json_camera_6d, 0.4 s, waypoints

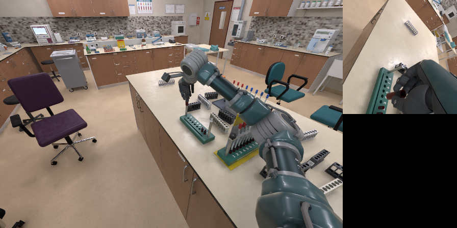R 73 -74 661, 20 77 61, -26 -56 78, 6, tips 15 39 124, 22 59 123, 4 60 121, -12 68 122, -28 70 109. Base. Head -29 35. Camera 654, 0 -81 -58
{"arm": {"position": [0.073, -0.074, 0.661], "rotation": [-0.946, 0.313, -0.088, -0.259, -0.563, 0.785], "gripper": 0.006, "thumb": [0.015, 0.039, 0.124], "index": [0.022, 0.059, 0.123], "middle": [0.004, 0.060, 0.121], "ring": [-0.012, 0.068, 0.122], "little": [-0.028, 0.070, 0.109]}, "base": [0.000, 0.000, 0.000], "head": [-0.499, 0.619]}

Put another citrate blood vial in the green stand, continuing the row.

{"arm": {"position": [0.073, -0.074, 0.660], "rotation": [-0.946, 0.313, -0.088, -0.259, -0.563, 0.784], "gripper": 0.000, "thumb": [0.015, 0.050, 0.120], "index": [0.021, 0.054, 0.122], "middle": [0.004, 0.055, 0.119], "ring": [-0.012, 0.069, 0.122], "little": [-0.028, 0.070, 0.109]}, "base": [0.017, 0.000, -0.010], "head": [-0.497, 0.617]}
